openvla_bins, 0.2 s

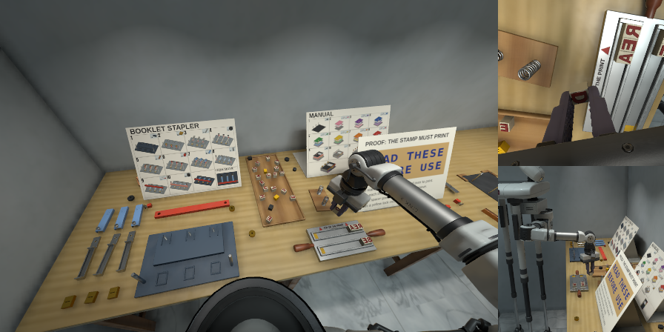R 310 154 616, 0 72 69, 53 59 -62, 19. Base. Camera 1420, 0 -73 -69

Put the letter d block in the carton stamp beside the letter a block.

142 149 118 128 160 158 0 128 128 128
